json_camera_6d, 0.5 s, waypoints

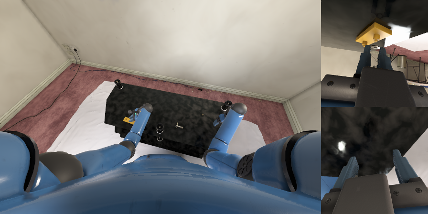R 450 128 807, 0 52 85, 100 -1 0, 72. L -250 105 904, -70 42 58, 9 85 -52, 18. Base. Head 0 59. Camera 1318, 0 -52 -85
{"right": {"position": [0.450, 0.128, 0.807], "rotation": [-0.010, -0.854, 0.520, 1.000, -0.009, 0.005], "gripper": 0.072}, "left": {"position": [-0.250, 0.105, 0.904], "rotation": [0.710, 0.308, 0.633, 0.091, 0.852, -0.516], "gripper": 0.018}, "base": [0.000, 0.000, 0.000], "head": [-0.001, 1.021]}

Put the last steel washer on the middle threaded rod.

{"right": {"position": [0.450, 0.128, 0.807], "rotation": [-0.018, -0.855, 0.518, 1.000, -0.016, 0.009], "gripper": 0.072}, "left": {"position": [-0.190, 0.099, 0.845], "rotation": [0.755, 0.473, 0.455, -0.207, 0.829, -0.519], "gripper": 0.012}, "base": [0.000, 0.001, 0.000], "head": [0.001, 1.021]}
